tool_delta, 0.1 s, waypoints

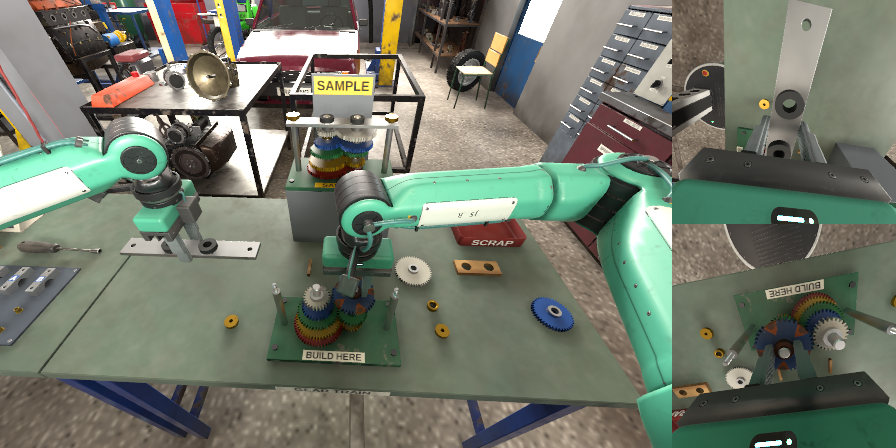R 35 442 292, 0 100 1, -100 0 4, 28. L -284 394 357, 0 100 0, 4 0 100, 39. Base. Camera 602, 0 68 73, 100 0 0

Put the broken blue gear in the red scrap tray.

R489491450500500499472 L500500500500500500490 B500500500
